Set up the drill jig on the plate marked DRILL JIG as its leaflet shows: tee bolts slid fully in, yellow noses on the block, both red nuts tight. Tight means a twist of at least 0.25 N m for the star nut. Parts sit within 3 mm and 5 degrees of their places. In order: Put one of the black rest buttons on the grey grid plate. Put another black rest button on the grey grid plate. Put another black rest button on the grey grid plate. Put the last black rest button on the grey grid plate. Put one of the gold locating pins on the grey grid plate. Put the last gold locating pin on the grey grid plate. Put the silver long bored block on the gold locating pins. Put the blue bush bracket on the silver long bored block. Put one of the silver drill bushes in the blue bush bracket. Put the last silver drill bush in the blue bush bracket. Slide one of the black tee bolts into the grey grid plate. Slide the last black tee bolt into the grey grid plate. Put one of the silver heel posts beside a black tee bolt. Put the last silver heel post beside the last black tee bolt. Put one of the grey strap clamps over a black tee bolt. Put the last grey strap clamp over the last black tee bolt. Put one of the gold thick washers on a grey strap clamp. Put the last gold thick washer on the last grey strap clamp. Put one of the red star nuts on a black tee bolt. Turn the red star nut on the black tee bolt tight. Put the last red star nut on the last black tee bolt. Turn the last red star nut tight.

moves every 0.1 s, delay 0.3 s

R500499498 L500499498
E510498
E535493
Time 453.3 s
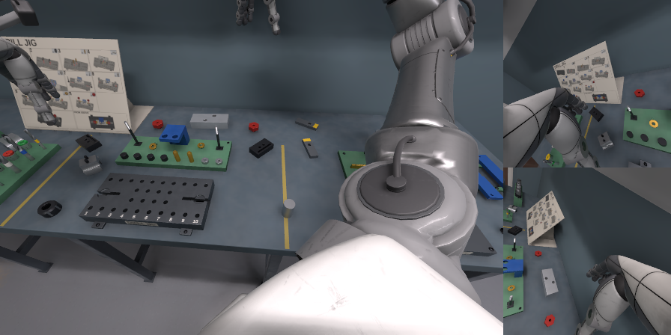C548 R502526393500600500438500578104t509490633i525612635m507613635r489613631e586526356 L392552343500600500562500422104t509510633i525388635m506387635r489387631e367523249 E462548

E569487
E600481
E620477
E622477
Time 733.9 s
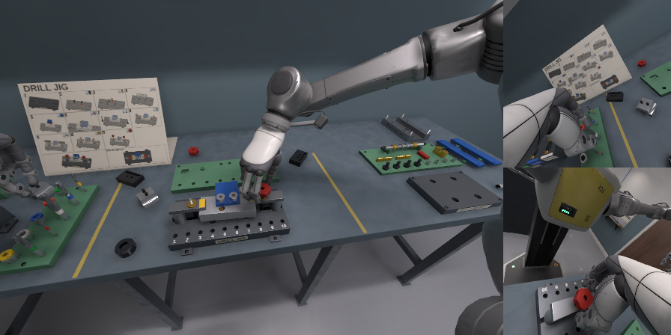C541 R506584331499600501456500410047t513519634i526582635m506583636r489543571e587505329 L390565315500600500538500408006t516466634i517433635m507453580r489457571e351515218 E491541

R501500499500442498500
R502499499501442498500
R501499499501441499500
R502499498501441499500e472490497
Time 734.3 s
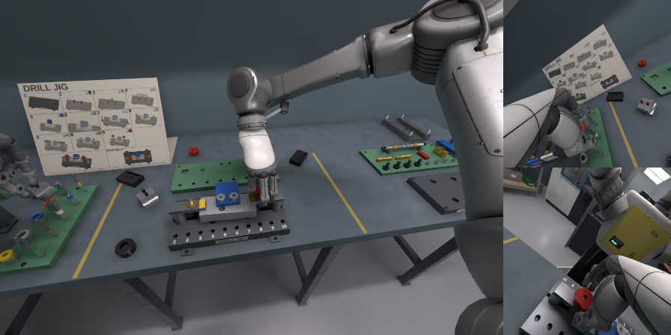C541 R506585330498600500529500404047t513519634i526582635m506583636r489543571e572506334 L390565314500600500538500408006t516466634i517433635m507453580r489457571e351515218 E491541

R502499498501442499500
R501499499501442499500e486485493
R501499500501441499500
R501499500501441500500
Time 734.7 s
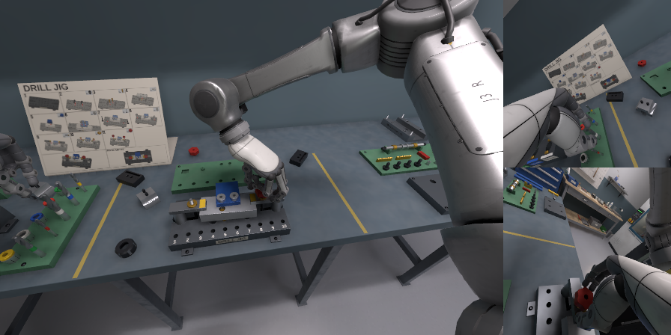C541 R507585330499600499595501469047t513519634i526582635m506583636r489543571e558502333 L390565314500600500538500408006t516466634i517433635m507453580r489457571e351515218 E491541

R502499499500441500500e514488492
R502499499501442500500
R501498499501442500500
R501499500500442500500e546497491
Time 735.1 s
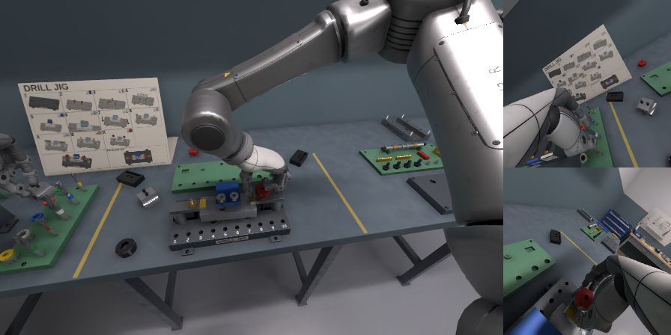C541 R507585331500600499586501551047t513519634i526582635m506583636r489543571e560496330 L390565314500600500538500408006t516466634i517433635m507453580r489457571e351515218 E491541

R501499500500442501500
R501499499500441501500
R501499499500441501500e569515480
R501499499500444501500t500502500i500498500m500498500
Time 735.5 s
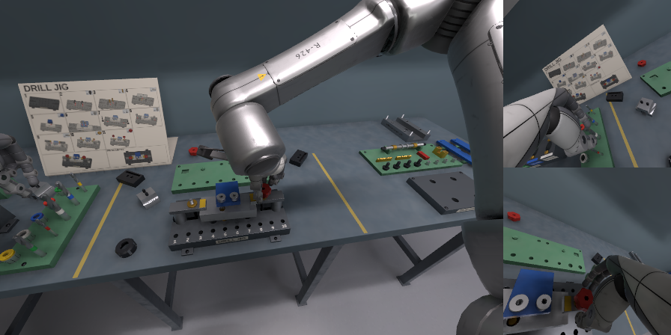C541 R507585331501600499529501596047t513519634i526582635m506583636r489543571e572494328 L390565315500600500538500408006t516466634i517433635m507453580r489457571e351515218 E491541

R501499499500453502500t501505500i500495500m500494500
R501498500500466503500t501505500
R500499500500481502500t501505500i500495500m500494500e518507493
R500499499500493502500t501504500i500495500m500494500
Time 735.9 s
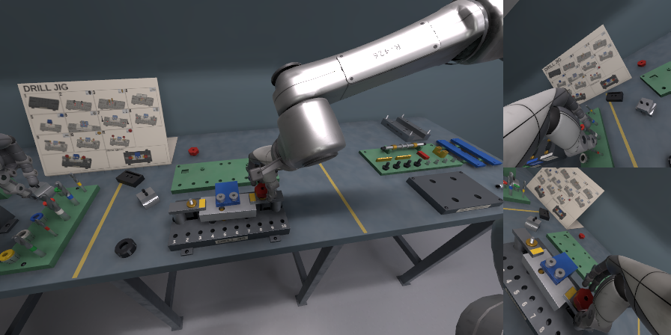C541 R506585331502600500441502581046t513520634i526581635m506582636r489543571e602501319 L390565315500600500538500408006t516466634i517433635m507453580r489457571e351515218 E491541

Rt500499500i500495500m500494500
Ri500495500m500494500
Ri500495500m500494500
Ri500495500m500499500
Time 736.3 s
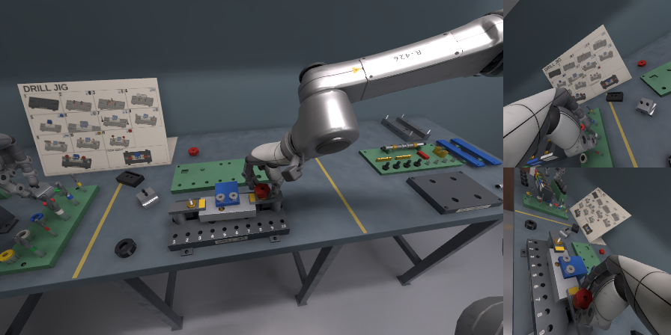C541 R506584331501600500424500565035t514523634i526575635m506575636r489543571e607503317 L390565315500600500538500408006t516466634i517433635m507453580r489457571e351515218 E491541

R501500499500501500500t501508499i499497499m500496498
R502500498500509500500t502522495i498492497m500491495r500500498
R502501497500519500500t503533490i498487495m500485493r500500497
R501500497500531500500t503533489i498485495m499484493r500500497
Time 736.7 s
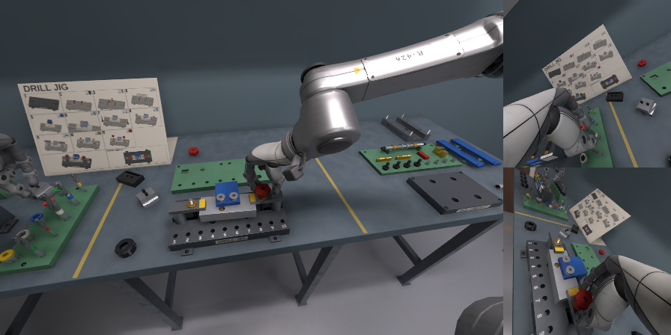C541 R506584331500600500424500565032t514521634i526570636m506570636r489543571e607503317 L390565315500600500538500408006t516466634i517433635m507453580r489457571e351515218 E491541

R501500498500541499500t503534488i498483494m499483492r500500497
R500500498500546499500t503533488r500500497e446484519
R500500498500546499500t503533488r500500497
R500500497501546499500t503533489r500501497
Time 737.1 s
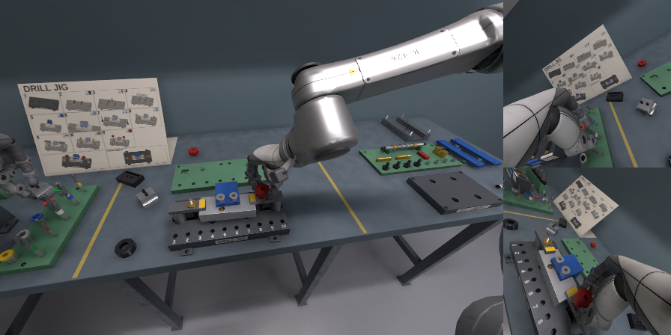C541 R506585331500600500443500582028t515526634i526570635m507569635r489544568e601501319 L390565315500600500538500408006t516466634i517433635m507453580r489457571e351515218 E491541

R500500497501546499500t503533488m499483493r500501497e444493513
R500500498500546499500t503533488r500501497
R500500498500546499500t503533488r500501497
R500500498500546499500t503533489m500483493
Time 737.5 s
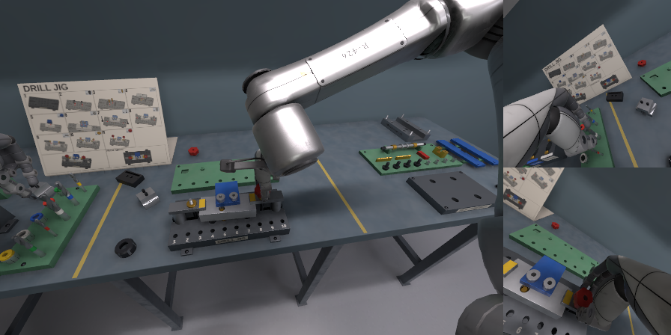C541 R507585331499600500513501599028t515526634i527570635m506569635r489544564e575495327 L390565315500600500538500408006t516466634i517433635m507453580r489457571e351515218 E491541

R500500498500547499500t503533489r500501498e469507507
R500500498500547499500t503533488r500501499
R500500498500546500500t503533488e480503502
R500500498500546500500t502533488r500501500e485498500
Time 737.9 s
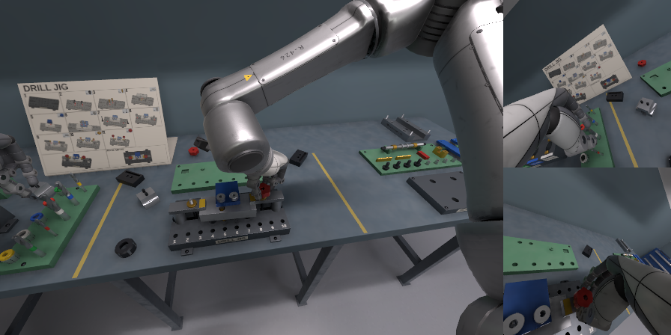C541 R507585330499600500566500575028t515526634i527570635m506569635r489545561e563496330 L390565315500600500538500408006t516466634i517433635m507453580r489457571e351515218 E491541

R500500499500546500500t502533488
R500500499500547500500t502533488e500510505
R500500499500547501500t502533488i496482494
R500500499500547501500t502533488
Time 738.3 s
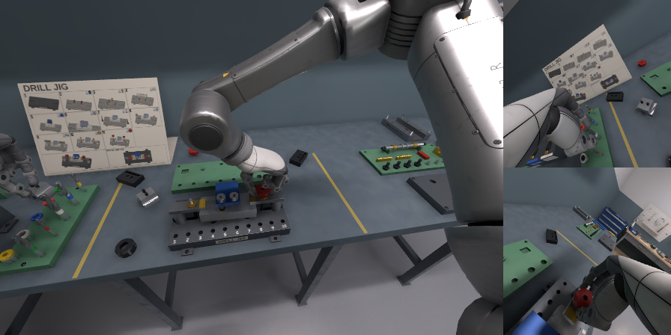C541 R507585330500600500598500519028t515526634i527570635m507569635r489546560e555497331 L390565314500600500538500408006t516466634i517433635m507453580r489457571e351515218 E491541

R500500499499547501500t502533488e516510505
R500500500499547501500t502533488
R500500499500545501500t502533488
R501500499500537501500t502533488e525512503
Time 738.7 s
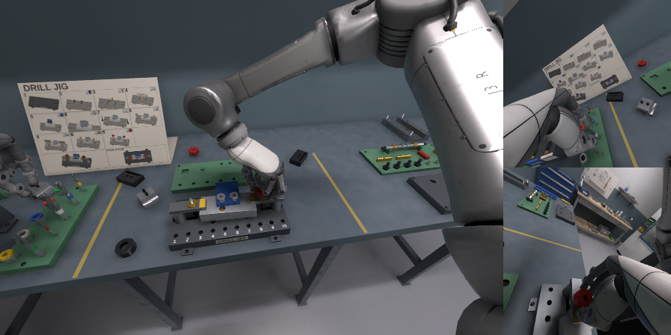C541 R507585330500600501589500454028t515526634i527570635m507569635r489547560e558500333 L390565314500600500538500408006t516466634i517433635m507453580r489457571e351515218 E491541

R501500499500527501500t503534488i496483494
R499500499500516501500t503534489i497485495
Rt502534488i497486495m499481491
Rt502534488
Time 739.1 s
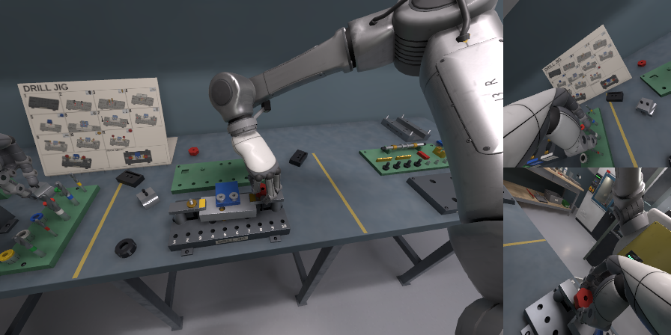C541 R506585330501600500546500411028t514525634i527568635m507570635r489547560e567504334 L390565314500600500538500408006t516466634i517433635m507453580r489457571e351515218 E491541

Rt502534488
R498500499500502501500t502534488
R497500499500507501500t502534488
R495500499501514501500t502533488
